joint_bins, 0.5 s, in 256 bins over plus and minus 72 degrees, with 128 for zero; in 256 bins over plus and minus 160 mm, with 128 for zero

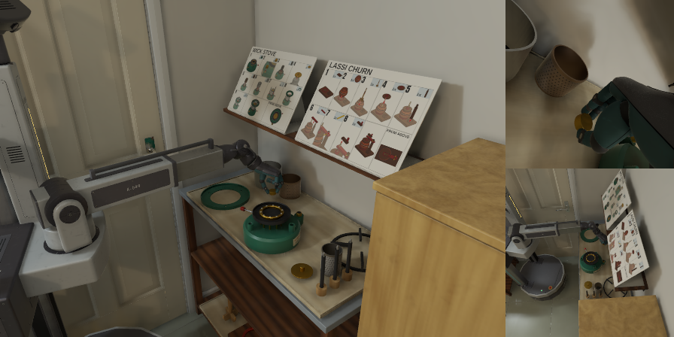R joints -19 89 177 -33 -57 40, 798 173 89, 8 -17 -98, 97 -22 12, 22, tips 14 23 122, 24 60 122, 6 60 124, -8 29 64, -17 31 56. Torso joints 589. Base. Camera 290 -1097 845, 28 86 -43, 95 -33 -3

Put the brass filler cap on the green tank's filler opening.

141 130 109 164 144 70 20 128 128 128 128 128 128 128 128 128 128 128 128 128 128 128 128 128 128 128
